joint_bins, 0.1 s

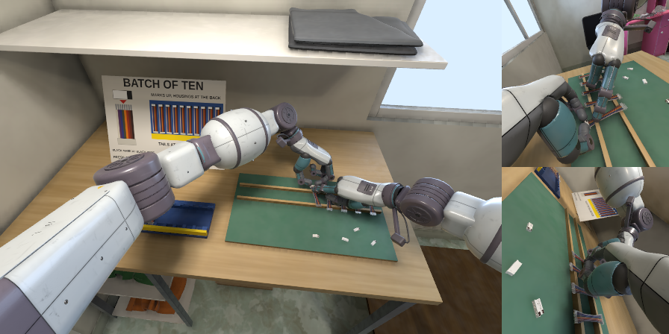R joints 56 69 -58 113 53 -21 -14, 661 -281 18, 45 0 -89, 50 83 25, 0, tips 44 96 117, 40 137 150, 8 49 80. L joints 88 5 -76 55 105 -70 -48, 717 -208 15, -33 -4 -94, 3 100 -5, 0, tips 25 -42 132, 28 -69 135, 9 -55 81. Torso joints 469. Base. Head 0 46. Camera 199 1 631, 70 0 -71, 0 -100 0

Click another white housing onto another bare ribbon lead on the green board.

128 128 128 128 128 128 128 0 128 128 128 128 128 128 128 128 128 128 128 128 128 128 128 128 0 128 128 128 128 128 128 128 128 128 128 128 128 128 128 128
